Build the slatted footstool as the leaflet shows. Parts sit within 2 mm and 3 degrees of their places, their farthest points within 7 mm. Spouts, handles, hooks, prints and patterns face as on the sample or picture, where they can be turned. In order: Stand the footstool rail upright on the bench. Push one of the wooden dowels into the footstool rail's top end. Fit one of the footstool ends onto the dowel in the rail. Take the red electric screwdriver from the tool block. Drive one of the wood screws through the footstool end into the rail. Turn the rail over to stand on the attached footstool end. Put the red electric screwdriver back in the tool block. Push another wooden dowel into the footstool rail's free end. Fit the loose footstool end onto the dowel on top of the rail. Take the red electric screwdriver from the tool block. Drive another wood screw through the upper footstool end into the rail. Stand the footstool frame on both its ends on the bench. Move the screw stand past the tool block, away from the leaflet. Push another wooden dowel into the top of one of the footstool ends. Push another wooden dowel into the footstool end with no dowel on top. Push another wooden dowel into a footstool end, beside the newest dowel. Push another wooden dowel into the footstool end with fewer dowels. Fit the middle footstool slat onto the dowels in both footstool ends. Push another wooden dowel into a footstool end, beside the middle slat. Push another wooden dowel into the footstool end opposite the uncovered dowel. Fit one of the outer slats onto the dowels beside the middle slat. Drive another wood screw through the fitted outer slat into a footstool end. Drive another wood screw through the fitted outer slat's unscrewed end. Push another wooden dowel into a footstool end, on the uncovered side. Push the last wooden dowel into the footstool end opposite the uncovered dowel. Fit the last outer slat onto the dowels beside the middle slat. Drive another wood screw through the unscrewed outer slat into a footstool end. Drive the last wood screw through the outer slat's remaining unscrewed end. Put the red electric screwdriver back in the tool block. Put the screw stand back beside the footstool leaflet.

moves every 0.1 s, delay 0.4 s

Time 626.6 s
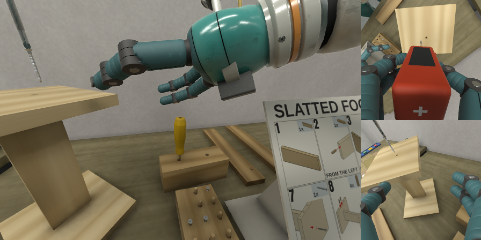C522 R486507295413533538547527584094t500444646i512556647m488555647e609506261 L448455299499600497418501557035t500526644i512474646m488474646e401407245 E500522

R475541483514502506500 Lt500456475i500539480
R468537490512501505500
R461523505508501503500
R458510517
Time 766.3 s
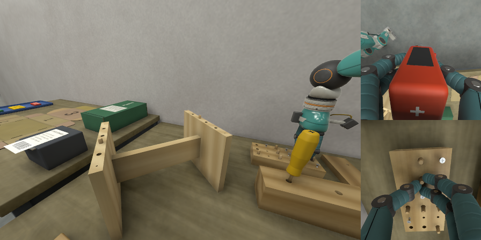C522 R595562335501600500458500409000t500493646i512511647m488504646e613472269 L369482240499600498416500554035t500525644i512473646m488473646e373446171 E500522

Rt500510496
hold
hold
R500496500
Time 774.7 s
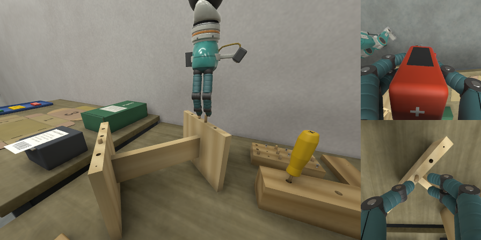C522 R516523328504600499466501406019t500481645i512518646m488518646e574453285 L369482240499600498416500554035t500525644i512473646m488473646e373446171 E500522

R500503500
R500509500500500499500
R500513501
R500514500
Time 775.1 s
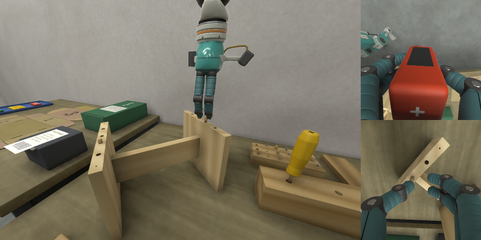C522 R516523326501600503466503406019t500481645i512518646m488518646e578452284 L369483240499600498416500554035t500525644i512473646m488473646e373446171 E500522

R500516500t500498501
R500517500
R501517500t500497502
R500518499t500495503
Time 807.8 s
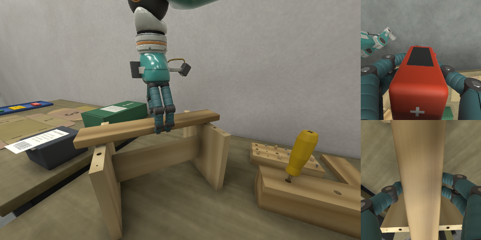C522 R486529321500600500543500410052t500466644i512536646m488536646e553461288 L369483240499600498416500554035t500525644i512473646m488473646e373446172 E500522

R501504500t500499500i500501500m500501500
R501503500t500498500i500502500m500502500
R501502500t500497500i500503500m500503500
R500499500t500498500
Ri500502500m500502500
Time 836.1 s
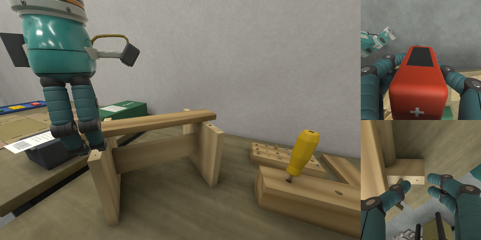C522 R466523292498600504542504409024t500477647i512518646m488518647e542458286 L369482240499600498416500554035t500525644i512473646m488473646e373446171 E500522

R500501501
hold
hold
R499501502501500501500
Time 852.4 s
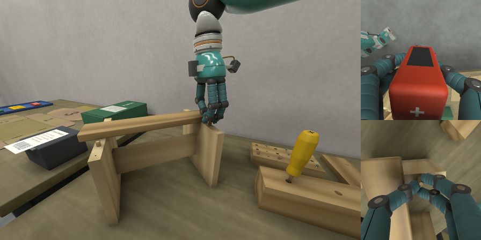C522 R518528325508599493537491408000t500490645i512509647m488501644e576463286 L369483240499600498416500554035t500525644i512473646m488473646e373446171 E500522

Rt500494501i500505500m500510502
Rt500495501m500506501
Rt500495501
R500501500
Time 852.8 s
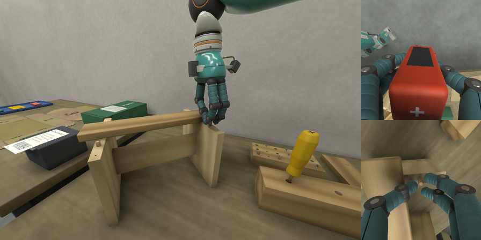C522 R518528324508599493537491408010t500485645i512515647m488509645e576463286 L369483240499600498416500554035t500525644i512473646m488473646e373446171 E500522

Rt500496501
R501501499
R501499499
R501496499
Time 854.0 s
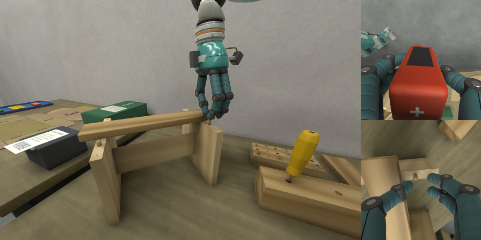C522 R518523324507600495537492407021t500480646i512518647m488517646e577461286 L369483240499600498416500554035t500525644i512473646m488473646e373446171 E500522

R501501498501500501500
hold
hold
R500498503
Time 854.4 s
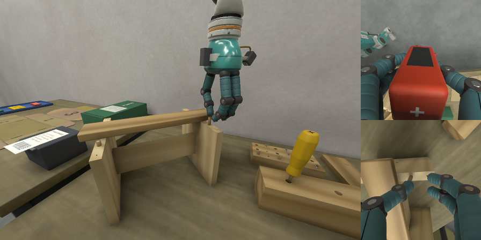C522 R521523321499600503537503407020t500480646i512518647m488517646e587460283 L369482240499600498416500554035t500525644i512473646m488473646e373446171 E500522

R500497505
hold
hold
hold
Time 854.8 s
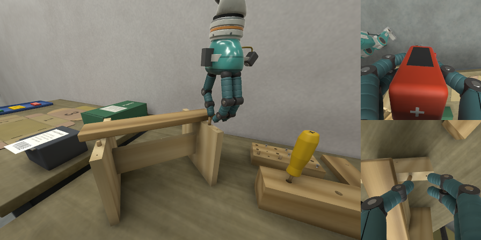C522 R521523321499600503537504407020t500480646i512518647m488517646e588461283 L369483240499600498416500554035t500525644i512473646m488473646e373446171 E500522

R500503500500500499500
R499509500
R499514500
R500515500
R501516500
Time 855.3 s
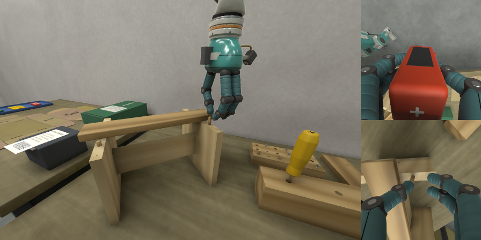C522 R521522322499600503537504407020t500480646i512518647m488517646e587460283 L369483240499600498416500554035t500525644i512473646m488473646e373446171 E500522

R501517500
R501517500
R501518500
R501519499t500495503
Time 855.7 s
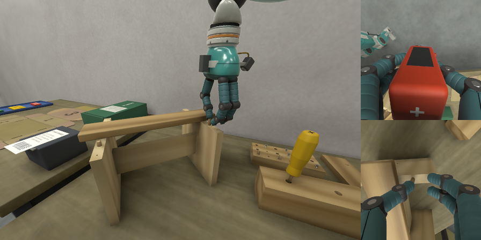C522 R520526323499600504537504407019t500482645i512518647m488517646e586463283 L369483240499600498416500554035t500525644i512473646m488473646e373446171 E500522

Rt500493504
Rt500492505
Rt500499501i500502501
Rt500506498i500498500m500499500
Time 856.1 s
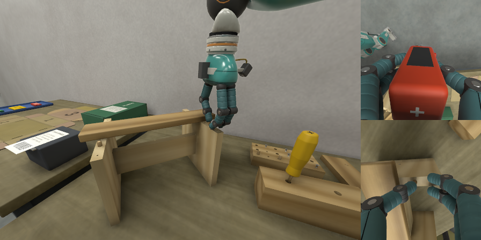C522 R520529324498600506537506407015t500486643i512518647m488517646e586464284 L369483240499600497416500554035t500525644i512473646m488473646e373446172 E500522

Rt500511496i500495499m500495499
Rt500513495i500493498m500493498
hold
R503509497
R503506496
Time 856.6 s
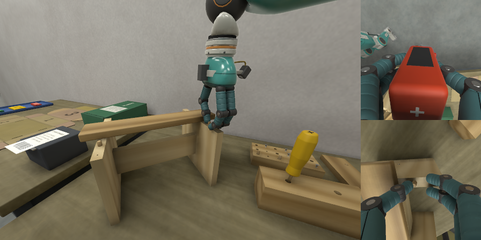C522 R520530324499600505537505407019t500479645i512516645m488516645e586465284 L369483240499600497416500554035t500525644i512473646m488473646e373446172 E500522

R503503497t500506499m500500501
R502501498t500504500i500501501m500501501
R501498499t500501501i500502502m500503502
R501497499t500499501i500503502m500503502
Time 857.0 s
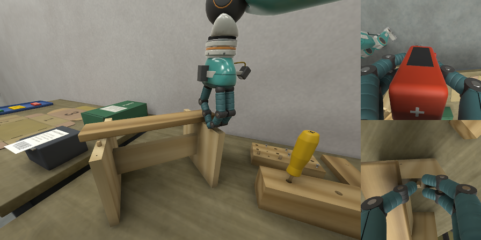C522 R520530324499600504537505407005t500487642i512509643m488509643e586465284 L369483240499600497416500554035t500525644i512473646m488473646e373446171 E500522

R501497499t500492503i500508503m500508503
R501496499t500491503
R501495499499499500500t500493502
Rt500497501
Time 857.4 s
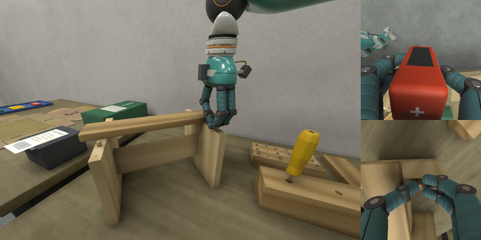C522 R520530323499600503537504407005t500488643i512511644m488510644e586465284 L369482240499600498416500554035t500525644i512473646m488473646e373446171 E500522

hold
R500500500 L500499500
R500498500501500500500
R499496500501500501500t500501500
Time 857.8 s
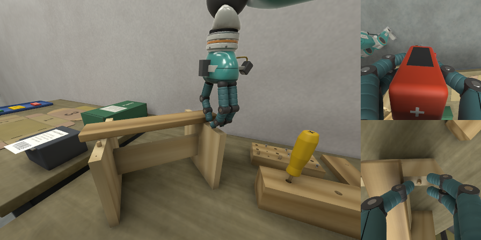C522 R520528323499600503538503408019t500481646i512517647m488517646e586464284 L369482240499600498416500554035t500525644i512473646m488473646e373446171 E500522

R500497498
R502499496500499500500
R503501497
R502501498499499500500
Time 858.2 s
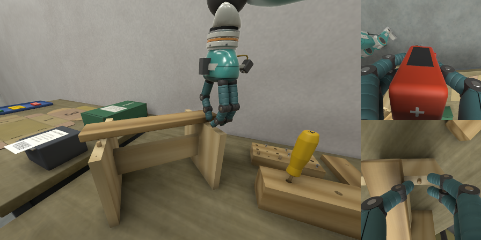C522 R520527323499600504538504408020t500480646i512518647m488517647e586463284 L369482240499600498416500554035t500525644i512473646m488473646e373446171 E500522

hold
hold
R501501498500501500500
R501501496500502500500
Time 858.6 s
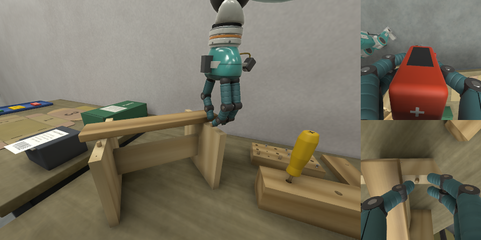C522 R521526322499600504539504408019t500481646i512518647m488517647e587463283 L369482240499600498416500554035t500525644i512473646m488473646e373446171 E500522

R502501495500503500500
R502501495
R502500497500501500500
hold
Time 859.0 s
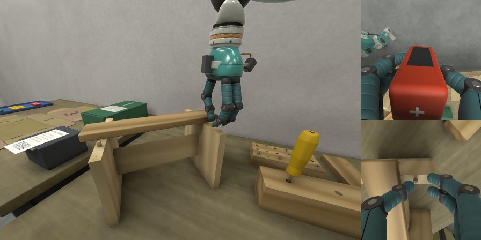C522 R521526321499600503538503408019t500481646i512518647m488517647e588463283 L369482240499600498416500554035t500525644i512473646m488473646e373446171 E500522

hold
hold
R500503500
R500507499
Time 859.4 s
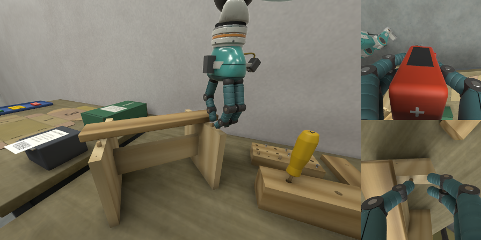C522 R522526319499600503536504407019t500481646i512518647m488517647e589463282 L369482240499600498416500554035t500525644i512473646m488473646e373446171 E500522

R500510499
R500511500
R500514499t500499500
R500517498
R501518498t500496502
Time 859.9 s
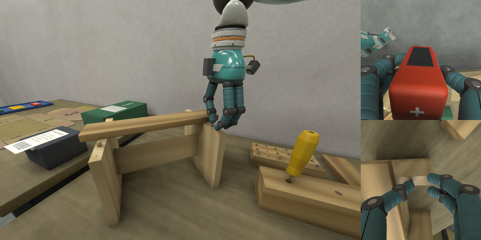C522 R522528319499600504536504407019t500482645i512518647m488517647e589464282 L369482240499600498416500554035t500525644i512473646m488473646e373446171 E500522

R501519497
Rt500493505
R501518496t500492506
Rt500491506
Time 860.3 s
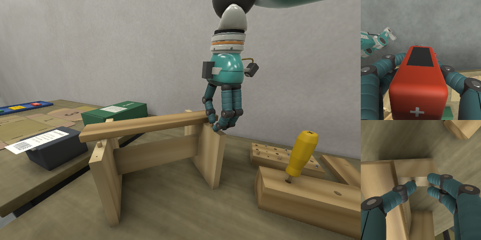C522 R521529321498600506536506407015t500485642i512518647m488517647e589465283 L369483240499600497416500554035t500525644i512473646m488473646e373446171 E500522

R501519496t500489507
Rt500488507
Rt500486507
Rt500485507
R502518495t500484507
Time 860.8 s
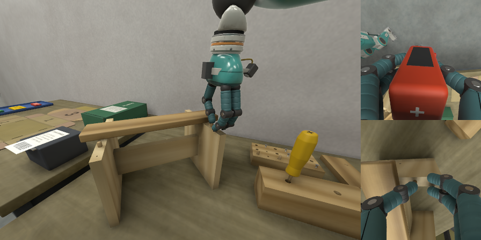C522 R521529321497600507536507407014t500487642i512518647m488517647e589465283 L369483240499600497416500554035t500525644i512473646m488473646e373446172 E500522

R502515494t500483507
R502512494t500482507
R502510495t500483506
R501507496
R501504498
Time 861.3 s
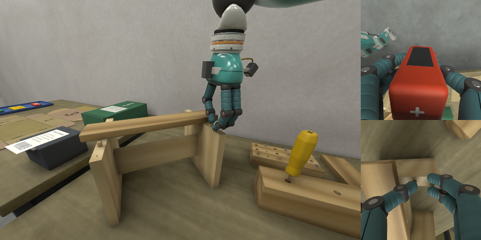C522 R521528321498600507536507407015t500486644i512518647m488517647e589465283 L369483240499600497416500554035t500525644i512473646m488473646e373446172 E500522

R500502500t500488503
Rt500491501
R500501500499500500500t500499499
Rt500510497
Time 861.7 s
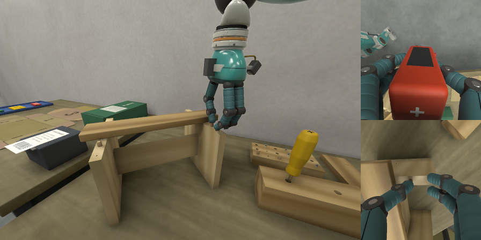C522 R522527319498600505536506407021t500479647i512518647m488517647e590464282 L369482240499600498416500554035t500525644i512473646m488473646e373446172 E500522

Rt500512496
hold
R500503500t500507497
R500504499t500505498
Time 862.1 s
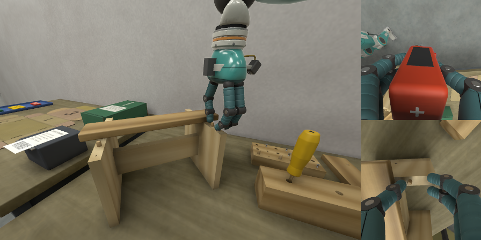C522 R522527319499600504536504407032t500468650i512518647m488517647e590464282 L369482240499600498416500554035t500525644i512473646m488473646e373446171 E500522

hold
hold
hold
R500500503501500500500t500498500i500505500m500505500
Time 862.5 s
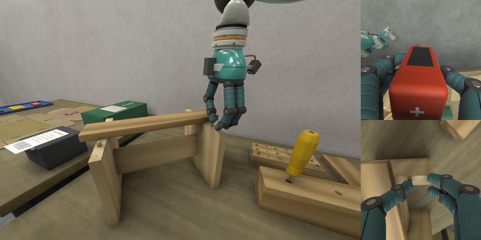C522 R522527319498600504536504407021t500480646i512518647m488517647e590464282 L369482240499600498416500554035t500525644i512473646m488473646e373446171 E500522

R499496505503500501500t500488500i500513500m500514500
R500487504502501501500t500476500i500521500m500521500
R505480499500503500500t500472500i500526500m500526500
R519479494500508500500t500478500i500522500m500522500
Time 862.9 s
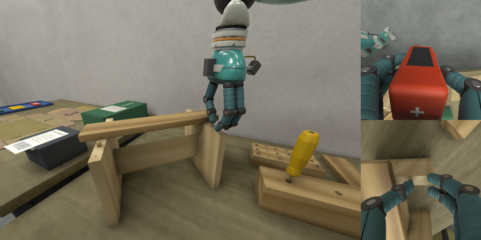C522 R522528319498600504536504407019t500481645i512518647m488517647e590464282 L369482240499600498416500554035t500525644i512473646m488473646e373446171 E500522

R532482491500514501500
R540487491499517502500e534490481
R543492491498519502500e534491478
R544494491498520501500
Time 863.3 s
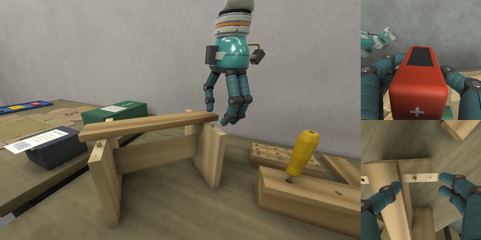C522 R523521319498600506533507406065t500457645i512540647m488540647e591461282 L369482240499600498416500554035t500525644i512473646m488473646e373446171 E500522

R543494491499519501500
R542494491499519501500
R543493491499519502500 Lt500457475i500539481m500540481
R543495491499519502500
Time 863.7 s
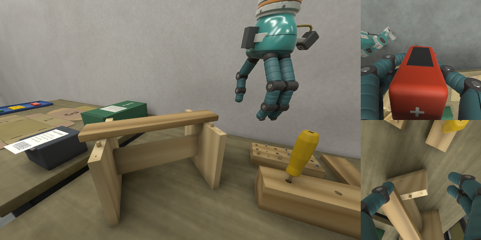C522 R541516316497600506507506400083t500449645i512550647m488550647e604457274 L369482240499600498416500554035t500525644i512473646m488473646e373446171 E500522

R543496490499519501500
R543497490498519501500
R543498491498519501500e518492471
R543500491499519501500
